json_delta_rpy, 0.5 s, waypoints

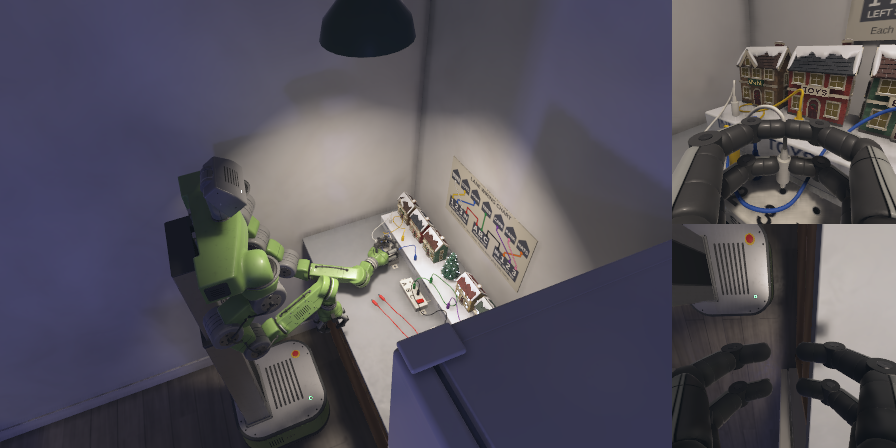R 292 -158 48, 0 0 -100, 100 0 0, 20, tips 19 -18 131, 18 18 131, -18 19 131, -18 -19 131. L 690 118 83, 86 50 -4, 50 -87 1, 0, tips 19 5 129, 18 -4 129, -18 -11 128, -18 11 129. Base. Camera 77 -1041 1532, 21 67 -71, 93 -36 -7

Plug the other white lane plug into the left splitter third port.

{"right": {"position": {"x": -0.1, "y": 0.0, "z": 0.1}, "index": {"index_x": 0.0, "index_y": -0.1, "index_z": 0.1}, "middle": {"middle_x": 0.0, "middle_y": 0.6, "middle_z": 0.1}, "ring": {"ring_x": 0.0, "ring_y": 0.2, "ring_z": -0.1}}, "left": {"position": {"x": -2.6, "y": -1.2, "z": -26.0}, "rotation": {"roll": -0.6, "pitch": 1.3, "yaw": 0.0}, "thumb": {"thumb_x": -0.1, "thumb_y": -16.5, "thumb_z": -13.0}, "index": {"index_x": 0.0, "index_y": 25.4, "index_z": -21.9}, "middle": {"middle_x": 0.0, "middle_y": 25.2, "middle_z": -18.5}, "ring": {"ring_x": 0.0, "ring_y": -27.1, "ring_z": -20.2}}, "base": {"forward": 0.0, "left": -0.1, "turn_left": 0.0}}
